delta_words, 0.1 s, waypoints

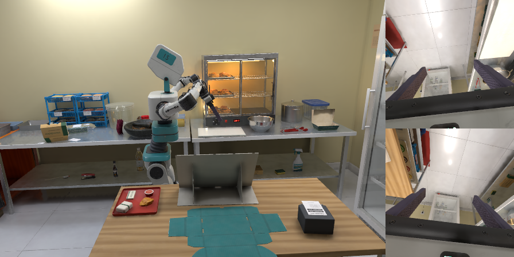R 159 438 1798, 50 87 4, -7 -1 100, 128. L 129 438 2217, 50 87 4, -8 0 100, 128. Base. Camera 768, -1 27 96, 100 3 0

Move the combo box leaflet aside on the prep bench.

R left 1 near 1 ccw 1 L up 1 tipaway 0 B513500488
